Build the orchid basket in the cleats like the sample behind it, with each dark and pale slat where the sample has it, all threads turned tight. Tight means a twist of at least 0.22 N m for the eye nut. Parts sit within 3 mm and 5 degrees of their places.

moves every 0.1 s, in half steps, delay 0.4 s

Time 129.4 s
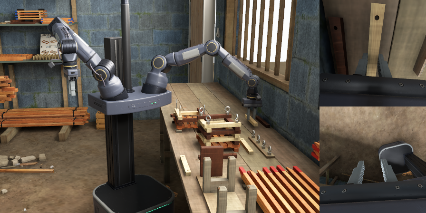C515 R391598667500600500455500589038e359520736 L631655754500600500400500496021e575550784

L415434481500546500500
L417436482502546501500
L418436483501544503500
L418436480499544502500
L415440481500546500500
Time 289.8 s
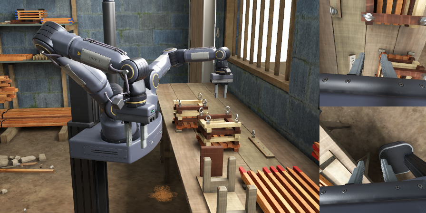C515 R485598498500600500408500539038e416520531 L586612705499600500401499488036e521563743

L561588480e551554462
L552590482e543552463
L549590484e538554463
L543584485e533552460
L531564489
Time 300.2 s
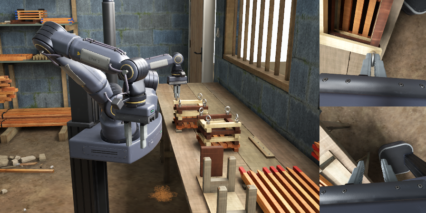C515 R485598498501600500408500539038e416520531 L522625760500600500404500472006e447582748

hold
L501498498
L498498484500492500500
L495498468500484500500e491508496
L492500464500478500500e495522497
L489500469500478500500e493528496
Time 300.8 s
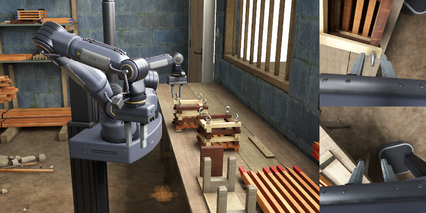C515 R485598498501600500408500539038e416520531 L522625761500600500404500472034e447582748

L485500479500478500500e496534495
L480500487499476502500e493544493
L477500495499476502500e495542492
L476500504500478500500e492540490
L477500514500478500500e492536490
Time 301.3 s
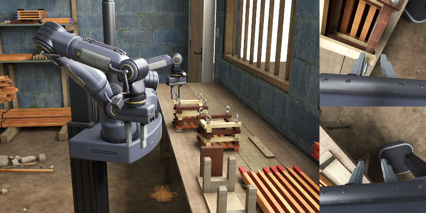C515 R485598498500600500408500539038e416520531 L521625753500600500410501457035e445588747

L481500521500476500500e495526492
L488500526500476500500e502514497
L496500524499478502500
L506500520500478500500e504486505
L514500519502476501500e500472507
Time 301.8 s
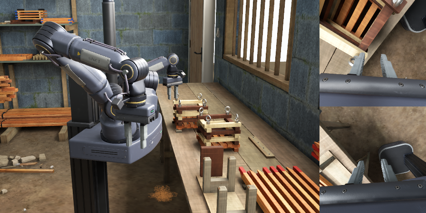C515 R485598498500600500408500539038e416520531 L515625754501600500421500438034e444598745

L521500516502476501500e503464509
L528500508500478500500e510464511
L531500496500478500500e514464511
L534498488501476498500e517462511
L536498481501476498500e521470511
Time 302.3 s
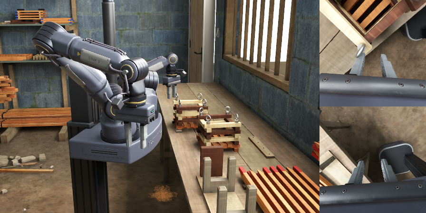C515 R484598498501600500408500539038e416520531 L515625759500600500437500422034e445594746

L532500476500478500500e520470510
L522500474500478500500e508466505
L509498475500478500500e499474502
L500498474498478499500e496488500
L493500474498478499500e491500496
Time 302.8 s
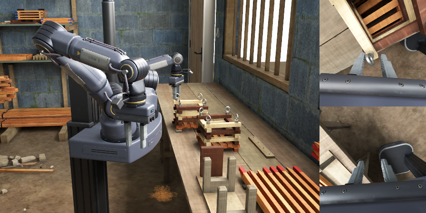C515 R484598498500600500408500539038e416520531 L524625757500600500456500410035e449584749

L484500480500478500500e485502493
L476500489500476500500e479516491
L473500497500476500500e482538491
L472500503500476500500e485554490
L475500510500478500500e489552491
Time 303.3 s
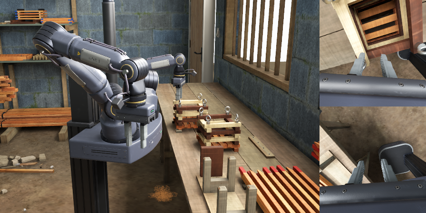C515 R485598498500600500408500539038e416520531 L525625751500600500476500403035e448581748

L480500516500478500500e497536493
L490500520499476502500e499522497
L498500522499476502500
L508500524502478501500e504484505
L517500525502478501500e511466509
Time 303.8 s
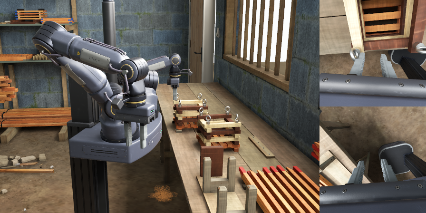C515 R484598498500600500408500539038e416520531 L519625752501600500497500400034e444592746

L527500520500476500500e514458511
L533498515500476500500e518456512
L538498508501478498500e526472512
L537500502501478498500e528488511
L530502493500478500500
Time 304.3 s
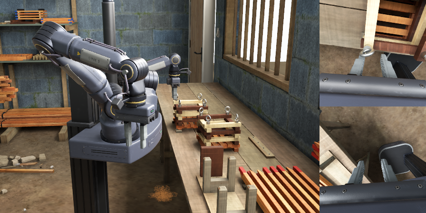C515 R484598498501600500408500539038e416520531 L520625757499600500520500402034e447587748

L525498487500478500500
L517498480500478500500
L511500476500478500500
L500500474500478500500
L489498476500476500500e488508497
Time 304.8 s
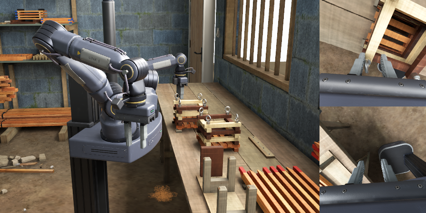C515 R485598498501600500408500539038e416519531 L528626759500600500540500409035e453583751

L481498481498476499500
L476500482498478499500
L474500488500478500500
L475500498500476500500
L479498510500476500500
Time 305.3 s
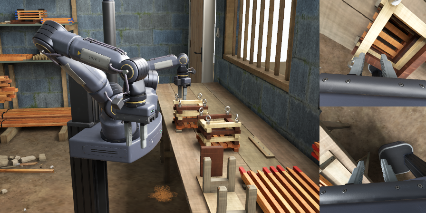C515 R485598498500600500408500539038e416520531 L529626753500600500559500420035e453584750

L482500517500478500500
L489500524500478500500e495502497
L498500529500476500500e500502500
L507500533500476500500e509500504
L514500533500478500500e519498508
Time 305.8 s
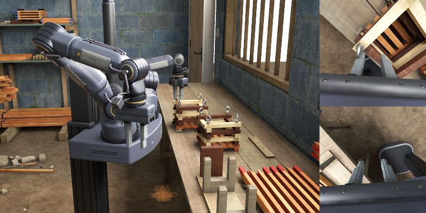C515 R485598498500600500408500539038e416520531 L524626752501600500575500434034e447583748

L522500533502478501500e522498510
L526498526502478501500
L526498515500476500500
L527500506500478500500
L525500497501478498500
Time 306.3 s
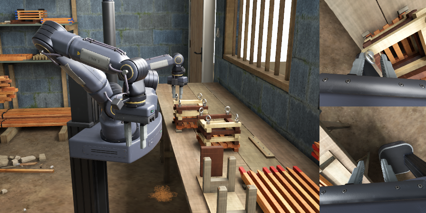C515 R484598498501600500408500539038e416519531 L524626760500600500588499452035e450583749

L525500487501478498500
L516498479500478500500e514508504
L507498474500478500500e502506501
L500500471500476500500e496500500
L492500471500476500500e492502497
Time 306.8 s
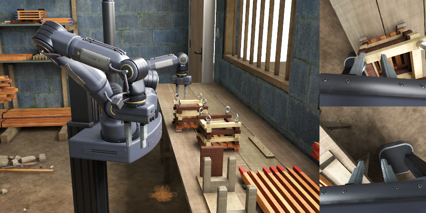C515 R485598498501600500408500539038e416519531 L531626763500600500596500473035e456582751

L486498477500478500500
L481498485500478500500
L477500495500476500500
L476500501498476499500
L475500510497478501500
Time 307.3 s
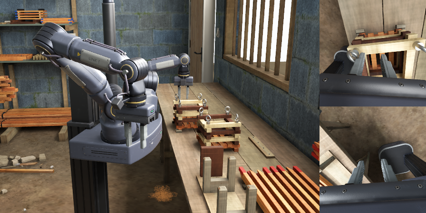C515 R485598498500600500408500539038e416520531 L532626756500600500600500494034e455583751

L477500521499478502500e483506494
L482500531502476501500
L486500536502476501500
L492500538500476500500
L500500533500478500500
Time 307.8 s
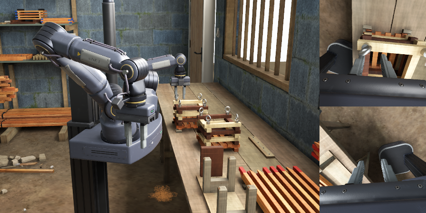C515 R485598498500600500408500539038e416520531 L526626757500600499599500516034e449583749

L500500512500486500500
L493498486
L493498474
L497500475e497506498
L501500484e500510500
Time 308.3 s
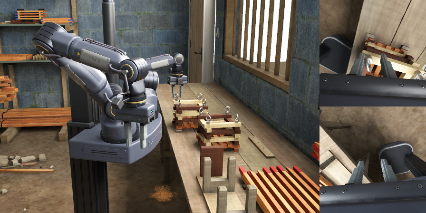C515 R485598498501600500408500539038e416520531 L523626765500600500593500537035e449582749

Le500504500
hold
hold
L498500499500500500466
hold
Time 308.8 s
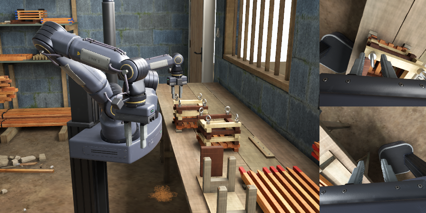C515 R485598498501600500408500539038e416520531 L523626760500600500593500537034e447583748

hold
hold
hold
hold
L501498498500502500500
L503498499500532500500
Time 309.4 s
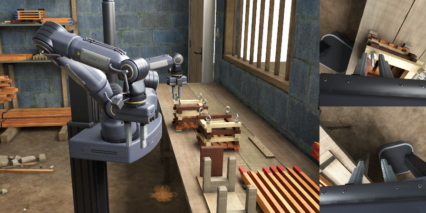C515 R485598498500600500408500539038e416520531 L522626760500600500593500537011e447583748

L503498499500570500500e502502501
L501498498500590500500
L501498498500596500500e500502500
L503498499500596500500
L503498499500594500500e502504501
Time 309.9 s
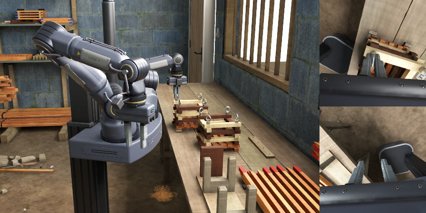C515 R484598498501600500408500539038e416520531 L522626760500600500598500521007e447583748

L503498499500596500500
L503498499500596500500e502506501
L503498499500596500500
L501498498500596500500e500504500
L501498498500584500500
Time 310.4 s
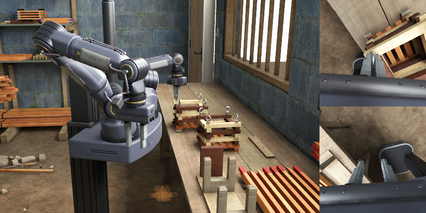C515 R484598498501600500408500539038e416520531 L522626760500600500577500436006e447583748

L501498498500568500500
L502498497500552500500e500504500
L502498497500540500500
L501498498500524500500
L501498498500510500500
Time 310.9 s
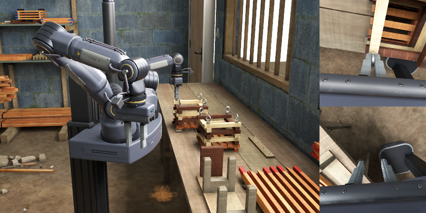C515 R484598498501600500408501539038e416520531 L522626760500600500504500400007e447583748

hold
hold
L501498498500502500529
hold
hold
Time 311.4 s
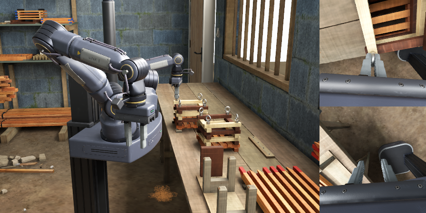C515 R484598498500600500408500539038e416519531 L522626760500600500480500402007e447584748

hold
hold
hold
hold
hold
hold
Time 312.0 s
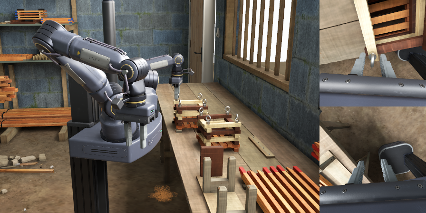C515 R485598498501600500408500539038e416519531 L523626760500600500479500402036e447584748

hold
hold
L498500499
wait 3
L500474500500500500524
L500446500e505474503
Re499506502 L500422500e506448502
L501408498
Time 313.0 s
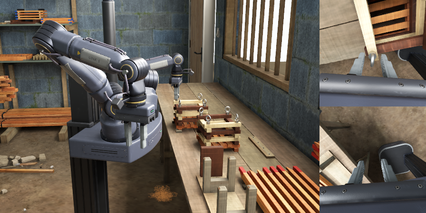C515 R485598498501600500408500539038e416519531 L522626760500600500479500402036e447584748

L501402498
L500408500
L500430500e513464499
L500450500
L500474500
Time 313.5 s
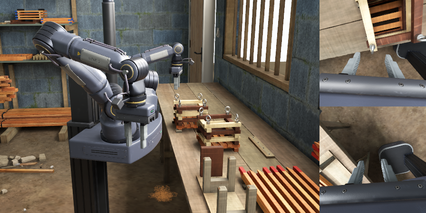C515 R485598498501600500408500539038e416520531 L522605760500600500479500402060e449570748

L498492499
hold
hold
hold
hold
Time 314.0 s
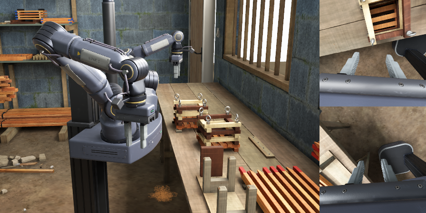C515 R485598498500600500408500539038e416520531 L522593760500600500479500402060e451564748

hold
hold
hold
hold
hold
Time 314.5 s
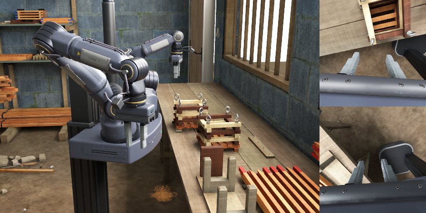C515 R485598498501600500408500539038e416520531 L522594760500600500479500402060e451564748

hold
hold
hold
hold
hold
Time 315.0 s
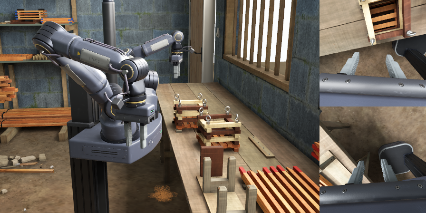C515 R485598498501600500408500539038e416520531 L522594760500600500479500402060e451564748

done
